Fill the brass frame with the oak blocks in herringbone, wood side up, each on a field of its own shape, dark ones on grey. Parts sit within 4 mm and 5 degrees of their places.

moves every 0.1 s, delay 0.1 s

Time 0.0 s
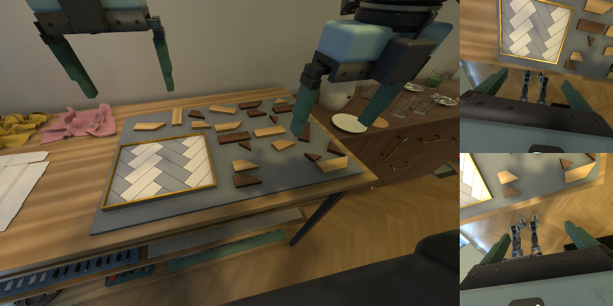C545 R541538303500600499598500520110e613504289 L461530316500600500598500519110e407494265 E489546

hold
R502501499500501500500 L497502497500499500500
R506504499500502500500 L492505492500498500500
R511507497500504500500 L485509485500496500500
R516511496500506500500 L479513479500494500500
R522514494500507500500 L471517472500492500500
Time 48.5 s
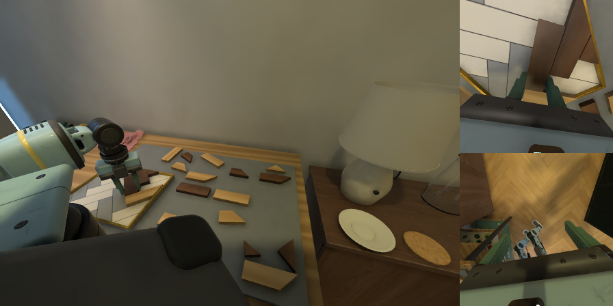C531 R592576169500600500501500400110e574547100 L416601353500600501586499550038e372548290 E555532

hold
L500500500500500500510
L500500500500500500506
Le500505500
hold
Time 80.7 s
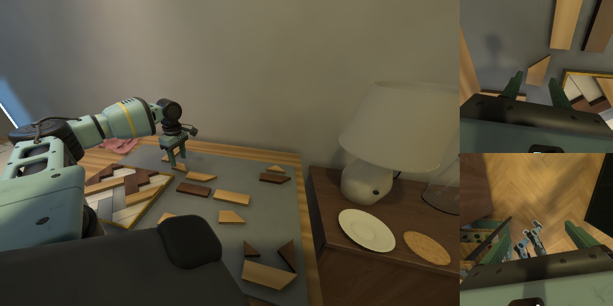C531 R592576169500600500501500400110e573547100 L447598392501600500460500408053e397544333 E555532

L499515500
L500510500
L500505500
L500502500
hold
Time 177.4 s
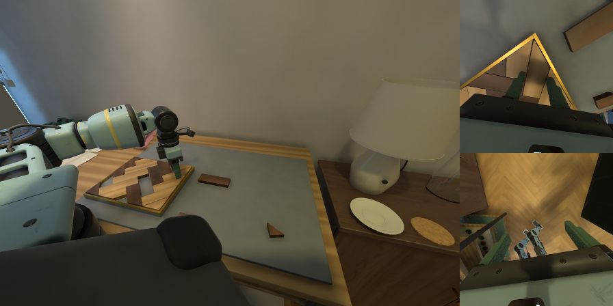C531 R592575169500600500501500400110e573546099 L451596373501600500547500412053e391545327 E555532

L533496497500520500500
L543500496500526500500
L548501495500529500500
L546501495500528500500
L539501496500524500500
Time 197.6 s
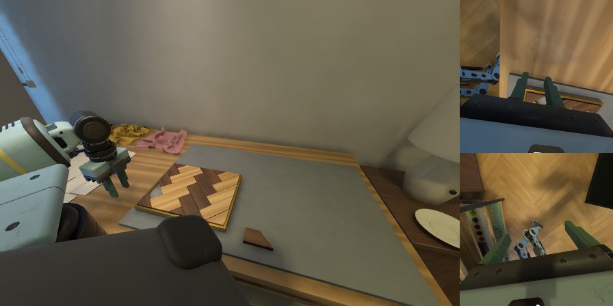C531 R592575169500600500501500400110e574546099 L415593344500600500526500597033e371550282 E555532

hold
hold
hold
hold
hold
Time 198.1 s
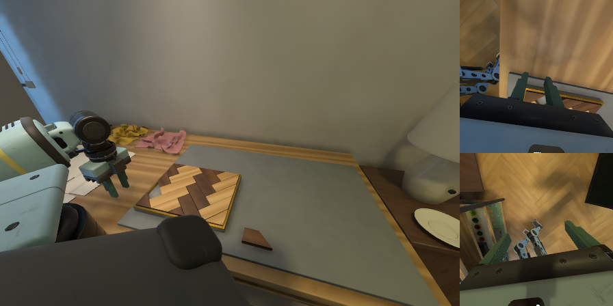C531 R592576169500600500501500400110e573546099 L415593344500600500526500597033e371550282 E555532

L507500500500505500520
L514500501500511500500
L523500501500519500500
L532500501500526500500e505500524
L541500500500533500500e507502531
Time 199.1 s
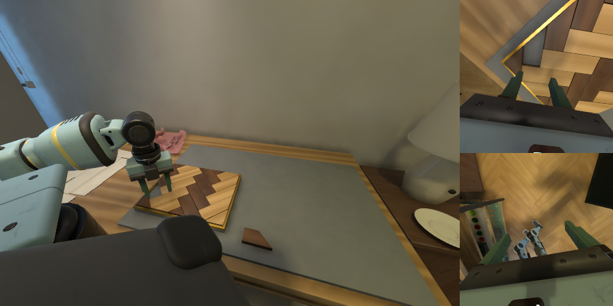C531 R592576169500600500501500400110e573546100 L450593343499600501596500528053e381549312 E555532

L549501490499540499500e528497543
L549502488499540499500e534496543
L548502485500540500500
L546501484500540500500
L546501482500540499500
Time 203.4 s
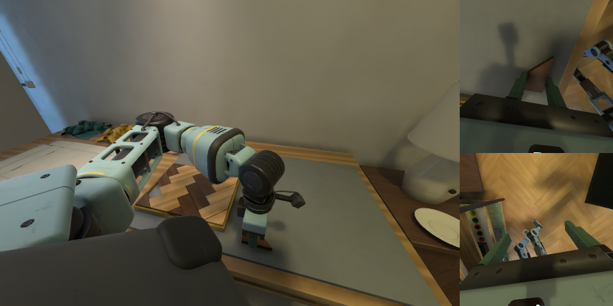C531 R592575169500600500501500400110e573546100 L516603314501600500473500404038e451546355 E555532

L499484500500499500500
L494478503500495500500
L486477507500488500500
L476484511499480500500
L468492516499473501500
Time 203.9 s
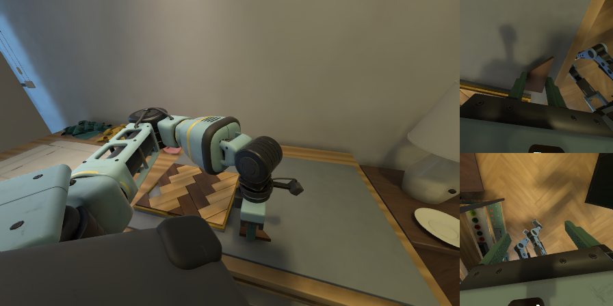C531 R592575169500600500501500400110e573546100 L512594316501600500485500401038e442543354 E555532

L459497520500465501500
L452499523500459500500
L449500524500457500500
L449501524500457501500
L450500525500457501500
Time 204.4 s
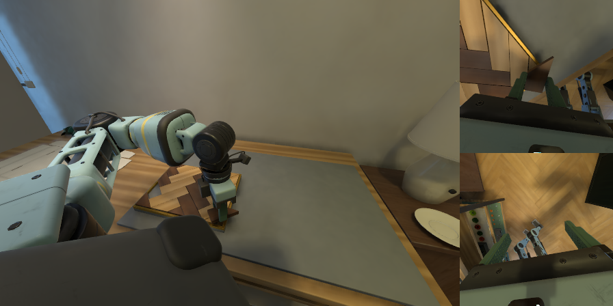C531 R592575169500600500501500400110e573546099 L488592327501600500554499416038e409545342 E555532

Re500499500 L450500525500457501500e447506459
L449500524500457501500e453506457
L449500524500456500500e459506455
L449500524500457500500e466504456
L450500523501459501500e473504460
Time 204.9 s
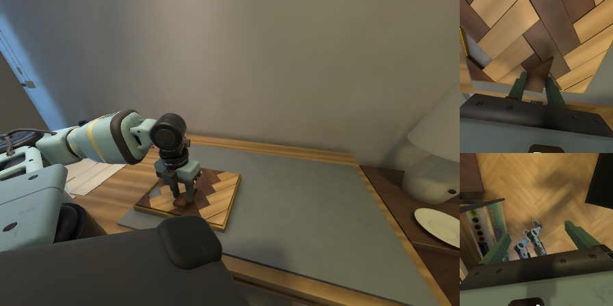C531 R592575169500600500501500400110e573546099 L460593340501600500599499483038e384548318 E555532

L456500521501463501500e481504468
L462501518500467501500e488502476
L471503514500475501500e492500483
L479503510500482500500e494499487
L487503507500489500500e496499492
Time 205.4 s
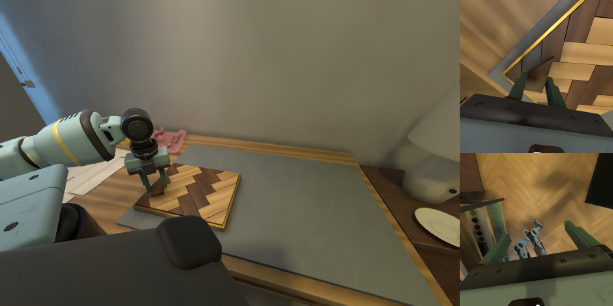C531 R592575169500600500501500400110e573546099 L439593349500600500590500543038e377548305 E555532

L492504504500494501500e498500496
L496502502501497501500e499501498
hold
hold
hold
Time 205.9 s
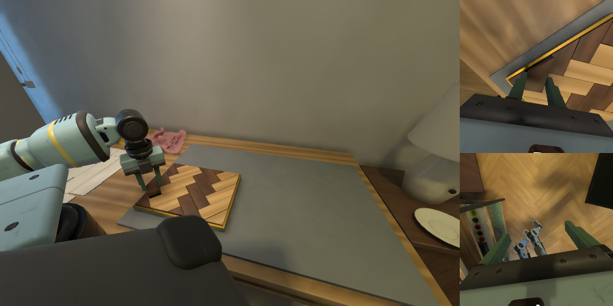C531 R592575169500600500501500400110e573546099 L436594351500600501586500551038e377549304 E555532

hold
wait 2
L500501500499500499500
L500503500
L499505500
L499505500
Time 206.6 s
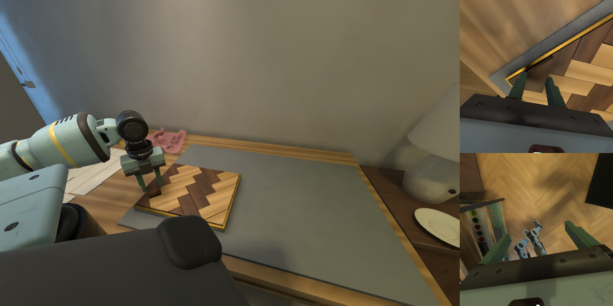C531 R592575169500600500501500400110e573546099 L436596351501600500586500551038e377549304 E555532

L500505500
L500506500
L500506500
L500498500
hold
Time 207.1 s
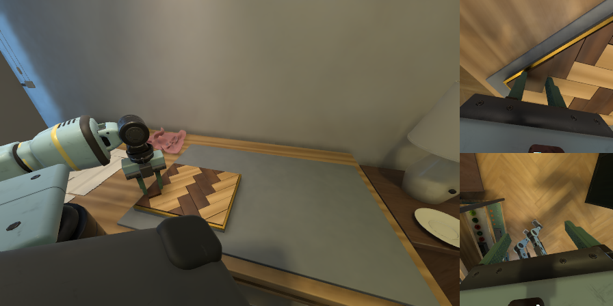C531 R592575169500600500501500400110e573546099 L436597351501600500586499550038e376549303 E555532

hold
hold
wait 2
L501497501501501500500
L501494501
L500495501
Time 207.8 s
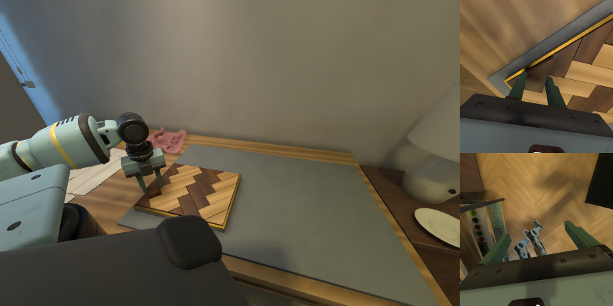C531 R592575169500600500501500400110e573546099 L436596351501600501587499550038e376548304 E555532

hold
L500500500
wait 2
L500500500500500501500
L499499500500500505500
L499498500499500509500
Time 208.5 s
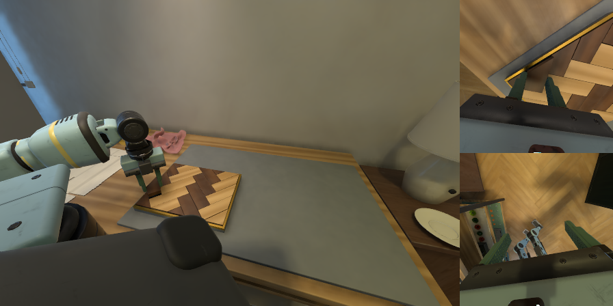C531 R592575169500600500501500400110e573546099 L436595352499600501587501550038e377547305 E555532

L500498500499499511500
L501500500499499510500e509484517
L501503500499500506500
L500505500
L500504500
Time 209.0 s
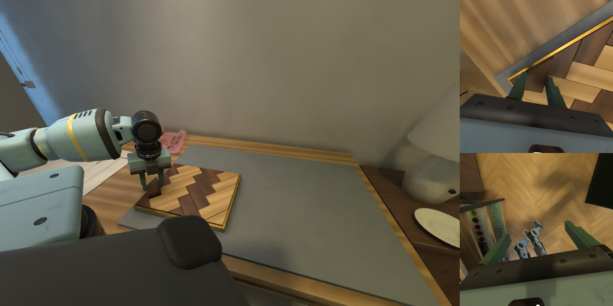C531 R592575169500600500501500400110e573546099 L436596352484599499585515550038e380542311 E555532

L502502499
L503501499500500499500
L502501500501500496500
L500502500501500492500
L499502500501500491500
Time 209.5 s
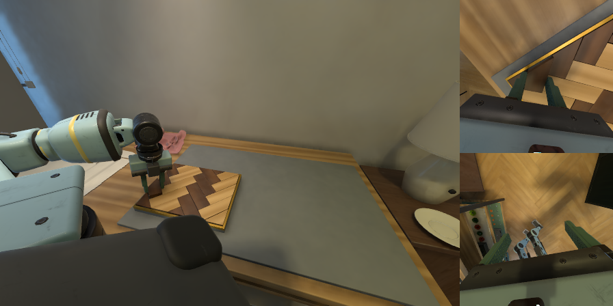C531 R592575169500600500501500400110e573546099 L437597351488599500586511550038e379543309 E555532

L499502500501500493500
L499502500501500494500
L499502500501500495500
L499503500500501497500
L499503500
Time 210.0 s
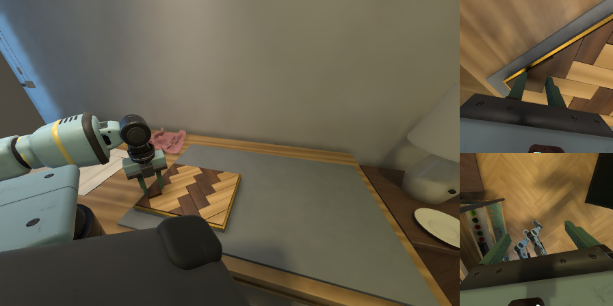C531 R592575169500600500501500400110e573546099 L437598351500600501586499550038e376545303 E555532

L500502500500500500500
L500502500
hold
hold
hold
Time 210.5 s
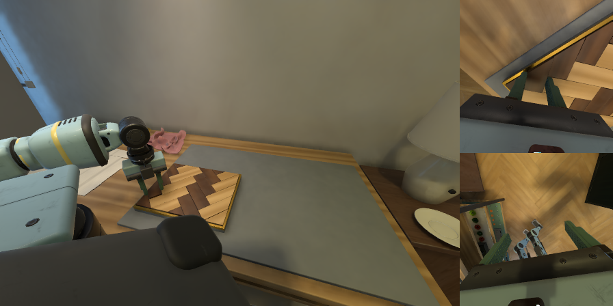C531 R592575169500600500501500400110e573546099 L436599351500600501587499550038e376544303 E555532

L500500500500500500510
L500500500500500500506
hold
hold
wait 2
L500493500
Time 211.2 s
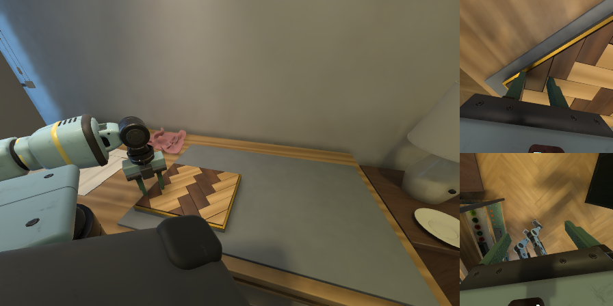C531 R592575169500600500501500400110e573546099 L436599351500600501587499550044e376544303 E555532

L499486500500500500526
L492480499e498500494
L483476499e496502489
L471473498e493501480
L461473497e491497472
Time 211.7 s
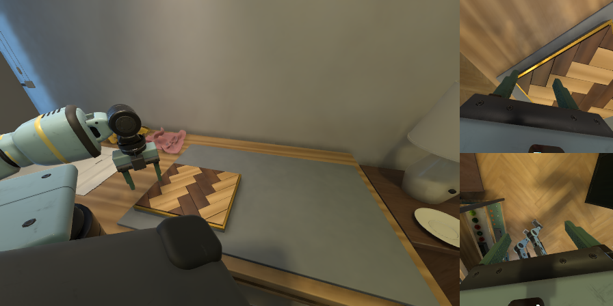C531 R592575169500600500501500400110e573546099 L429588351500600502587499550070e374544298 E555532

L450474496499500500500e491498468
L444475496e492498467
L447483497e494499471
L455490497e497500480
L467495498e498501486
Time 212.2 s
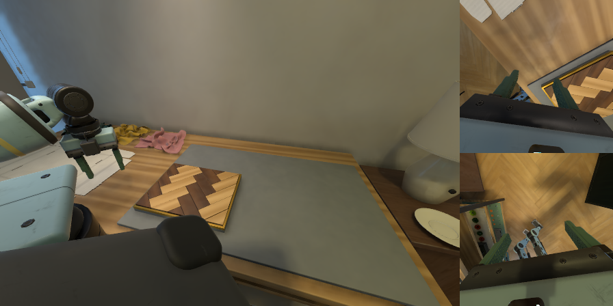C531 R592575169500600500501500400110e573546099 L402577349501600501587499550070e371544282 E555532

L478498499
L489500499
hold
hold
hold
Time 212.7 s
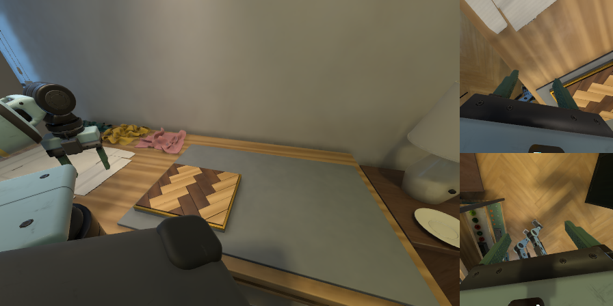C531 R592575169500600500501500400110e573546099 L396576348500600501587499550070e370544279 E555532

hold
hold
hold
hold
hold
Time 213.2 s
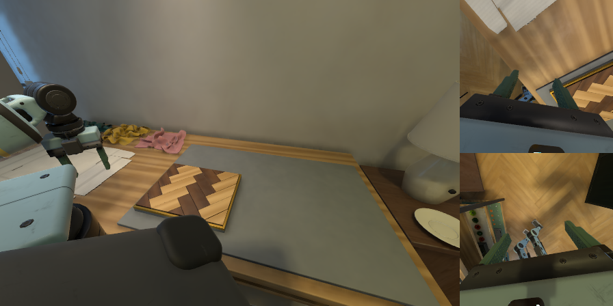C531 R592575169500600500501500400110e573546099 L396576348500600501587500550070e370544279 E555532

hold
hold
hold
hold
hold
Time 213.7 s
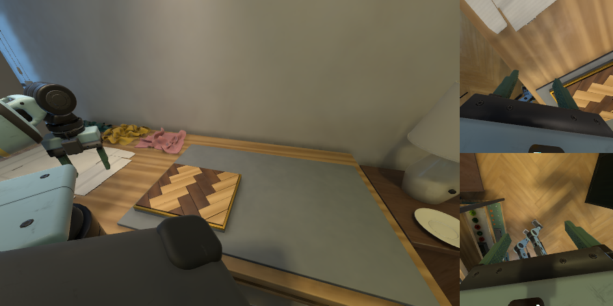C531 R592575169500600500501500400110e573546099 L396576348500600501587500550070e370544279 E555532

done
